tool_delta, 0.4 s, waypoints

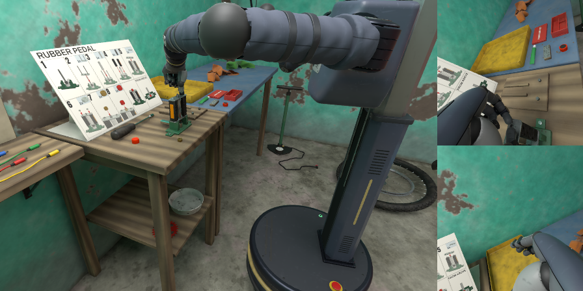R -6 101 1181, -74 57 -36, -48 -7 88, 96, tips 15 -12 123, 21 106 124, 4 106 125, -13 107 122, -28 104 102. L -126 272 870, 1 100 0, 25 0 -97, 0, tips 18 -34 106, 19 -55 108, 6 -44 63, -10 -41 57, -22 -41 51. Base. Camera 1190, 1 48 88, 100 -3 0

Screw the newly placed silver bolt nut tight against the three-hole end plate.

R500500500 L500500500500500515499t500496498i501505497m500499499r500498499l501501500 B500500500
